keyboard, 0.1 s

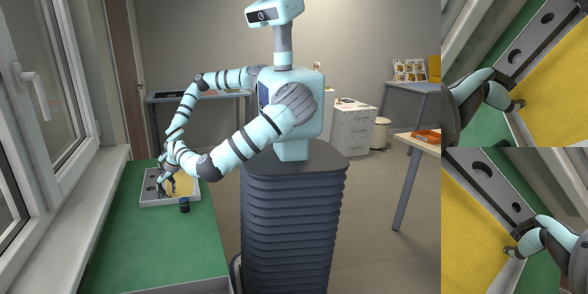R -277 615 1151, 25 97 4, -95 25 -16, 18, tips 13 24 104, 18 55 105, 3 55 105. L -238 614 956, 24 97 4, 96 -24 16, 18, tips 12 -24 104, 18 -54 105, 4 -55 105. Base. Camera 643, -1 40 92, 100 3 0

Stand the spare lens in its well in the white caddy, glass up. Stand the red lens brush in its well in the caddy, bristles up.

R> d1 r8 thumb 0 -1 0 middle 0 1 0 L> d1 r8 s1 z3 thumb 0 2 0 index 0 -2 0 middle 0 -3 0
